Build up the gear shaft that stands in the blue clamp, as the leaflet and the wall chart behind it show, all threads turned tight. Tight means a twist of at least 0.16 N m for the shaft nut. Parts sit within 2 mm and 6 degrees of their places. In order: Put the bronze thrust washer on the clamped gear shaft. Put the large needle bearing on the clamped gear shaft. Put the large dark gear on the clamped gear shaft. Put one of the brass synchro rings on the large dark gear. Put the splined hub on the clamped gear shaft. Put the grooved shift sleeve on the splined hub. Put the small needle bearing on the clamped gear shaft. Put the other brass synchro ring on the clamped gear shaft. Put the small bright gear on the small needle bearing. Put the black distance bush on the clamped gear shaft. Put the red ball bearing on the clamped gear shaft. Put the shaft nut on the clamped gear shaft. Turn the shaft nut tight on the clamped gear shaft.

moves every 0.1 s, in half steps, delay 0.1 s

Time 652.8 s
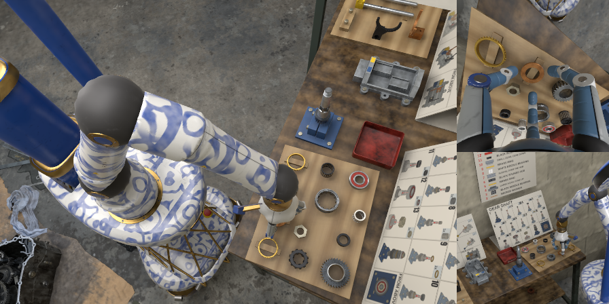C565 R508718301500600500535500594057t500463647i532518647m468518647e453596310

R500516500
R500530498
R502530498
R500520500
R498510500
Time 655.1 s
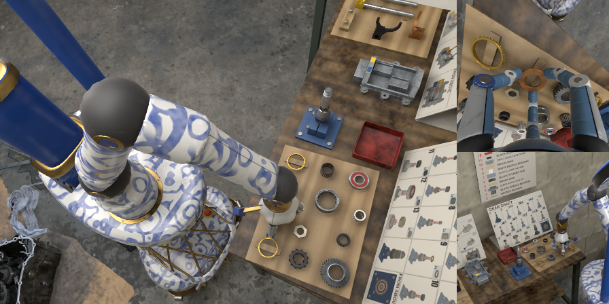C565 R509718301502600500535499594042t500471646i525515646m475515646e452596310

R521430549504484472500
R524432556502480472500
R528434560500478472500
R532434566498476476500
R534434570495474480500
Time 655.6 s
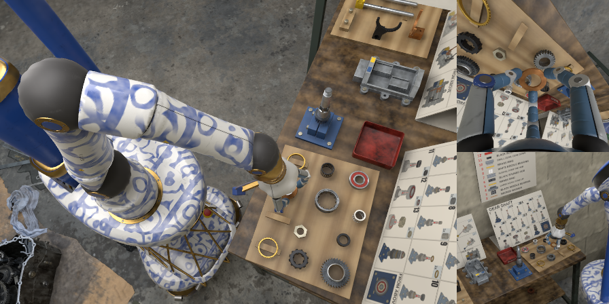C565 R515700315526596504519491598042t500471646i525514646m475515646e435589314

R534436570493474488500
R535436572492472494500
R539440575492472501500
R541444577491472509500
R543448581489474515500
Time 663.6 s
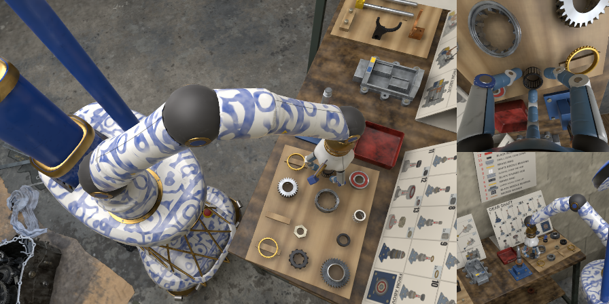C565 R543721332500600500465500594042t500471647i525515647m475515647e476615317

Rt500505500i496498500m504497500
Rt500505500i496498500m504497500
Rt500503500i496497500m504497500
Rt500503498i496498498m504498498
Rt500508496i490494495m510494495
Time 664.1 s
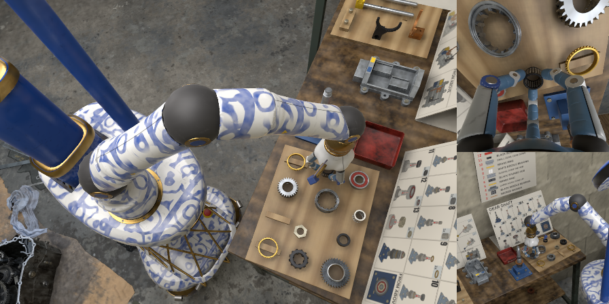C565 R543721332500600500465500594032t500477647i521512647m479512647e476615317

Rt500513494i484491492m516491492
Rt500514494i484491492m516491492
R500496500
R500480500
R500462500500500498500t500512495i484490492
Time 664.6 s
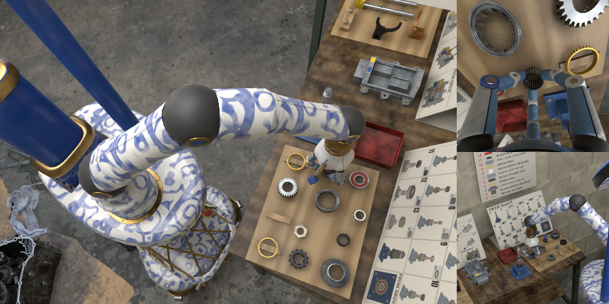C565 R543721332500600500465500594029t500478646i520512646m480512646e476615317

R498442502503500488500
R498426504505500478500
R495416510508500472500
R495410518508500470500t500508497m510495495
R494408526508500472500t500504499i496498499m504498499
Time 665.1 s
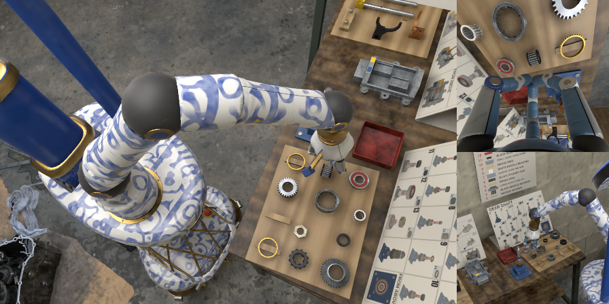C565 R543703334517598504466502594001t500489641i507503640m493504640e465604316

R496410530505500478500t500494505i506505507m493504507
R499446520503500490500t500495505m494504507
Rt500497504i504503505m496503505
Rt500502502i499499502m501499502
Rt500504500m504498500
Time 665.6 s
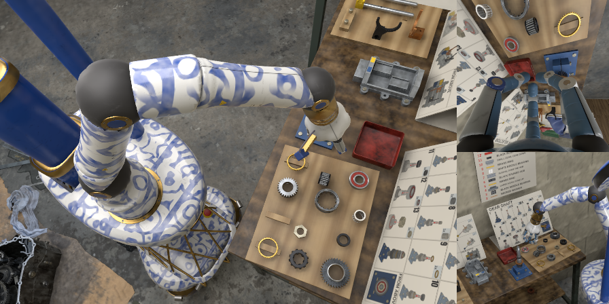C565 R543688339529595507466503594012t500486646i512507646m488507647e452596316

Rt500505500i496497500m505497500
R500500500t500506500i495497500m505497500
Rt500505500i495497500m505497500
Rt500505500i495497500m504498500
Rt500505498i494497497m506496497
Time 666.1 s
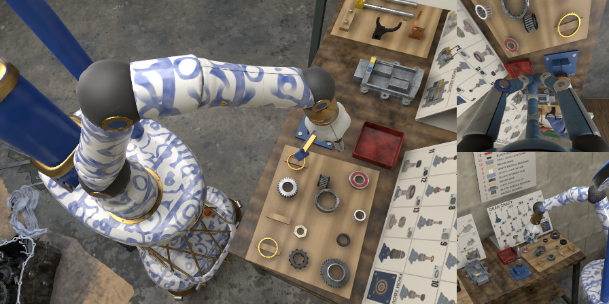C565 R543688339529595507466503594000t500492647i507504648m493504648e452596316

Rt500506497i493496496m507496496
Ri494496496
Ri494496496m507496496
R494508494494492496500t500499499i500500498m501499498
R489518485487484491500t500484500i513507500m487507500
R487524483483478489500t500478500i522513500m478513500
R487528485481474487500t500476500i522513500m478513500
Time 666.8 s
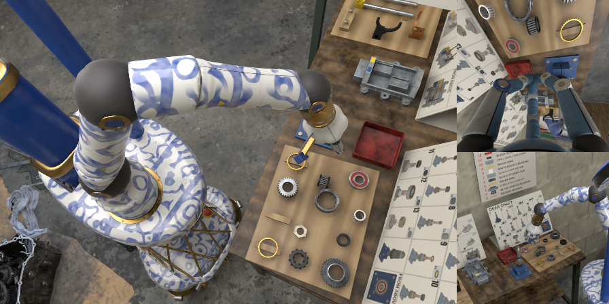C565 R542690338532595505461509592004t500490647i509505647m492504647e451595316

R489530487479474487500
R489528489477476488500
R489526489477476488500
R491524489477476490500
R491524489477476490500
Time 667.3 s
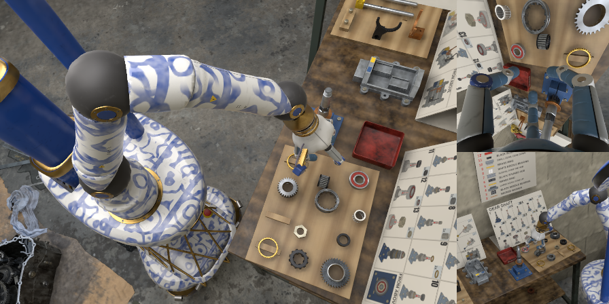C565 R539698334542591495443531576053t500466647i530518647m470517647e448594319

R491524489475476490500
R491524489475476490500
R491526487474476492500
R489528487474478492500
R489528487472478492500
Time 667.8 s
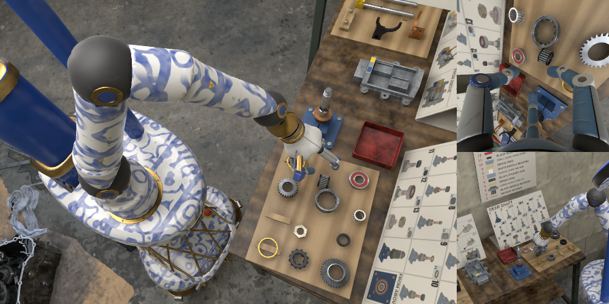C565 R537704331551585486431551552054t500466647i531518647m470517647e448594326

R487532487472478492500
R487532485476482494500
R491522489484488497500e506512530
Re501506516
hold
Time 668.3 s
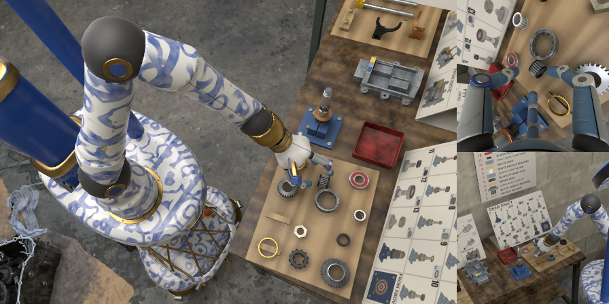C565 R534712327559578479427562528054t500466647i531518647m470517647e449597338

hold
R512516497
R522532493
R525532492500500498500
R518524493
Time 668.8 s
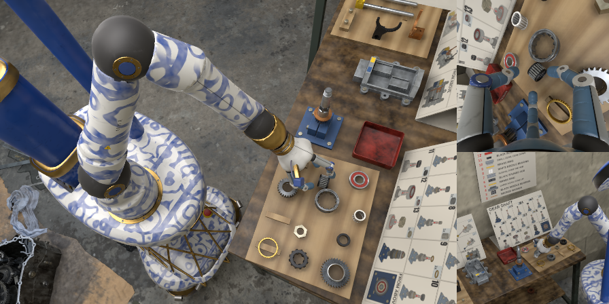C565 R536716326559578478427563527054t500466647i531518647m470517647e453600339

R512516495
R510512497
hold
hold
hold
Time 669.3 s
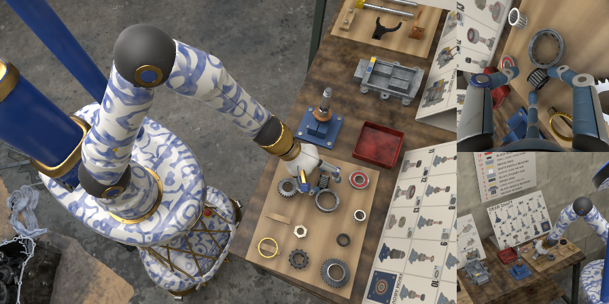C565 R540720325559577478428563527054t500466647i530518647m470517647e459603338

Rt500504500i498498500m503498500
Rt500506500i496497500m505497500
Rt500506500
Rt500505500i496497500m505497500
Ri496498500
Rt500502499i499499499m502499499
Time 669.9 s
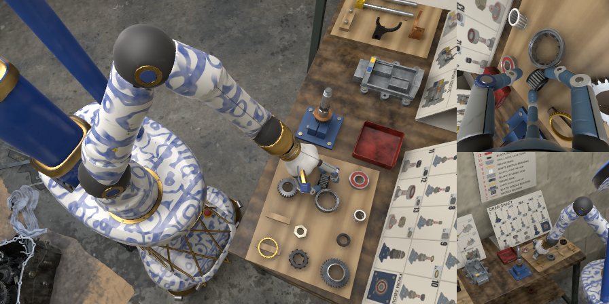C565 R540720325560577478428563527042t500472647i526515647m475515647e458603338

Rt500505498i495497498m506497498
Rt500501500i497498500m502499500
Rt500499501i496499501
Rt500498501i496499501m501500500
Ri496499500
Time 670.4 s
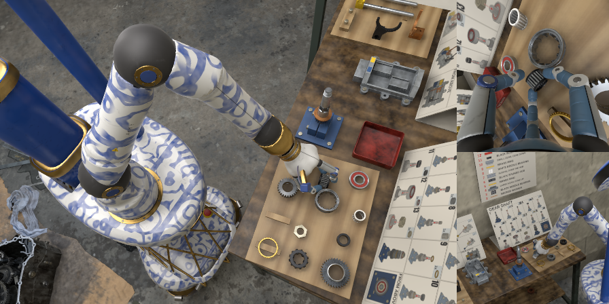C565 R540720325560577478428563527037t500475646i525513647m476513647e458603338

Ri496499499m503499499
Ri496499499
hold
R500500500i496499499e505498488
Rm504500499e508496470
Ri495500498m505500498e511496459
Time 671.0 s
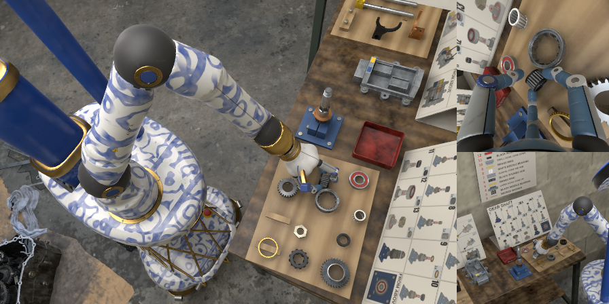C565 R540720325560577478428563527037t500474647i524513647m476513647e459603337

Re511498455
Re511498457
R500490500500500506500m505499499e500494472
R502480504503500510500m506499499e487488491
R504480506507500518500i495499498e487490489
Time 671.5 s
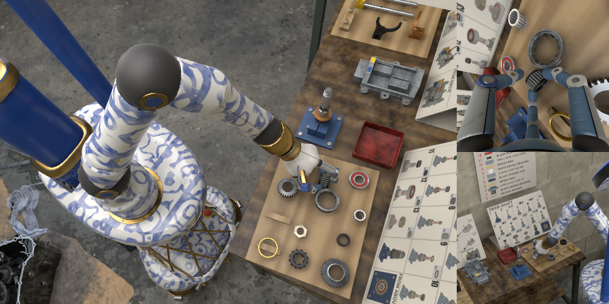C565 R540719325558578478427562527037t500474647i523513647m476513647e461602327

R508484505510500525500
R508488505512500531500m506499498
R506492504514500535500i494499498m507499498
R506496504514498537500
R506498504514498535500
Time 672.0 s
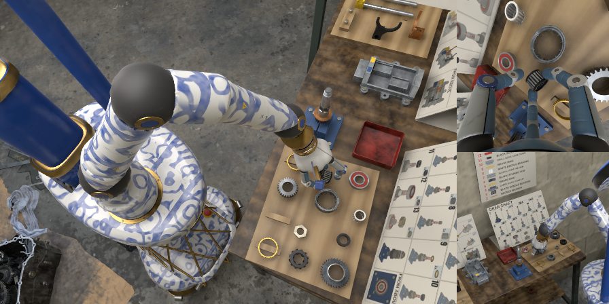C565 R541716327539591485415542532037t500474647i523513647m476513647e462602317

R506498504516500535500
R504500502516500535500m507499498
R504502502514500535500
R506504502512500535500i493499498
R506504502514500535500m508499498
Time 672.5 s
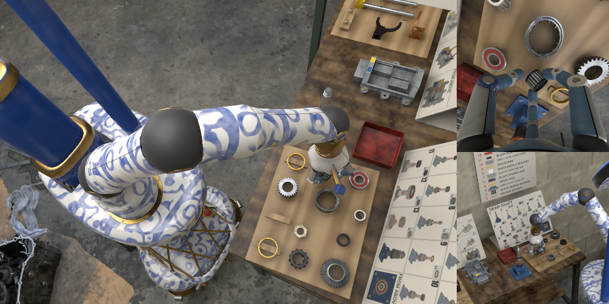C565 R541716328508600497407509535037t500474647i523513647m476513647e472611304

R506506502514500535500
R504510502512498533500
R502516504512498533500
R502518502508500525500m508498497
R502518500t500499500m508499497
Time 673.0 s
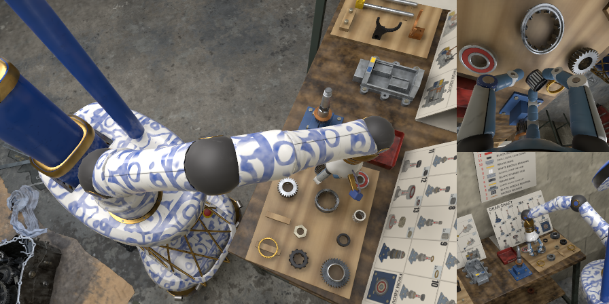C565 R542718329477597508409475533037t500474647i523513647m477513647e484628301

R500512502t500494500i498502499m503502498
R498504502500500500500t500489500i503505499m497505498
Rt500491500i504506499m496506499
Ri505505499m495505499
Ri505502500m494502501
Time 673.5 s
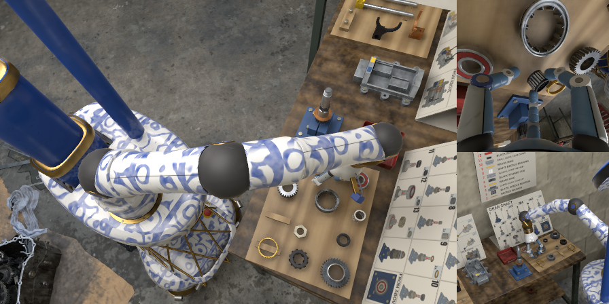C565 R541721329472595510411470533048t500465647i526517646m475517645e486632301

Ri504500501
hold
hold
R496500500495508490500t500504500i498498501m501498501
R492502501491516479500t500503499i497498499m502498500
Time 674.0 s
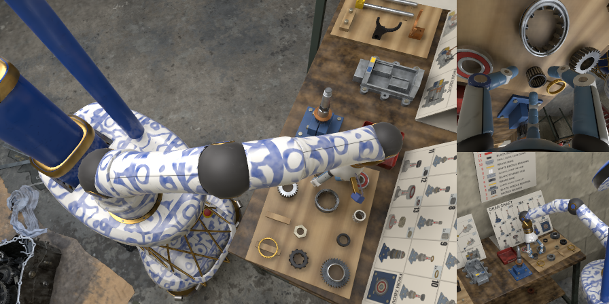C565 R541720329472595510411470533056t500464647i531519647m469519646e486632301

R486500503490518475500t500507498i492495498m507495498
R486500503488518475500t500501500i499499500m500499500
R488500503488518473500t500503499i496497499m504498499
R488500503490516475500t500498501i502501501m499501501
R492500499493510486500
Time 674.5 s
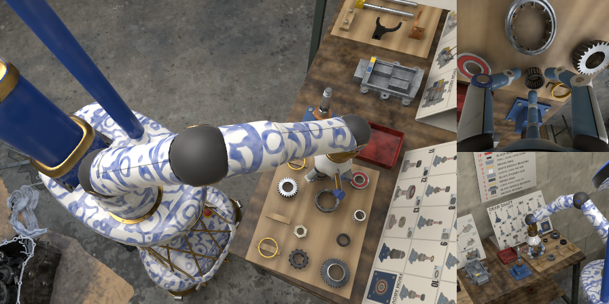C565 R539721330494600503413493549046t500469646i527515646m473516646e477618303

hold
R502500500
hold
Rt500502500i498499500m502499500
Rt500505500i496498500m504498500
hold
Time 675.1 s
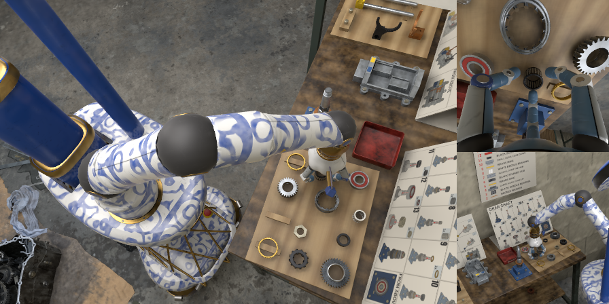C565 R539721330501600500415500553048t500468646i528516646m473516646e475615304

Rt500505500i496498500m504498500
Rt500505500i496498500m504498500
Rt500505500i496497500m504498500
Rt500505500i496497500m504498500
Rt500505500i496497500m501499500
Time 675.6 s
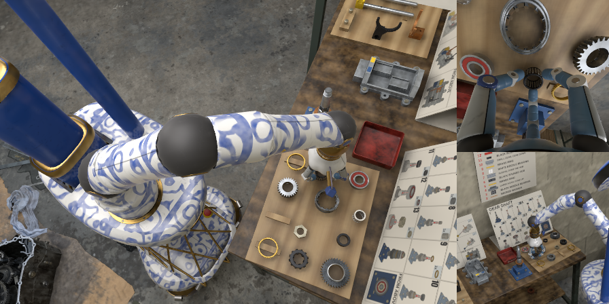C565 R539721330501600500415500553034t500476646i522513647m478513646e475615304

Rt500502499i496498499m503498499
Rt500507496i490494495m510494495
Rt500511495i485492493m515491493
Rt500509497i489494495m512493495
R500496500t500508497i489494495
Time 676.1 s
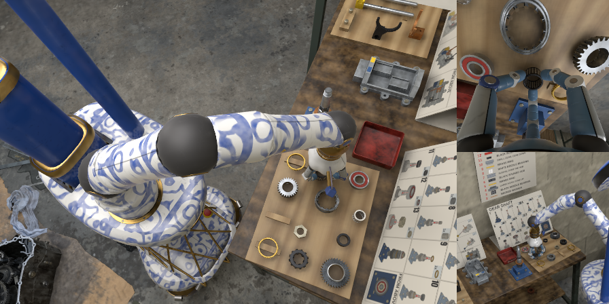C565 R539721330501600500415500553030t500478646i520512646m480512646e475615304

R500482500
R500464500500500498500t500509496
R498446504503504490500i488493494
R497432510505510482500m513493494
R497428516508514476500
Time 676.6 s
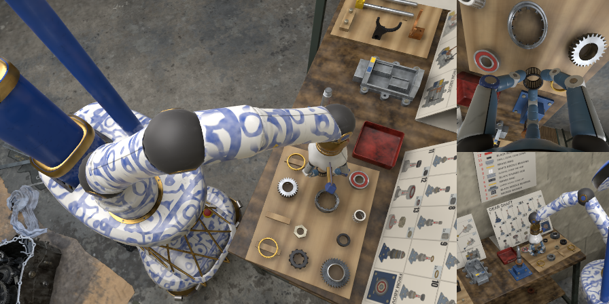C565 R539713331506600501416504555030t500478646i520512646m479512646e471611304

R499428520510518475500t500509496i488493494
R498428526510522477500t500510496i487493494
R500424530511524481500m514492494
R502422536511528487500
R504422538510530493500i486492493m514492493
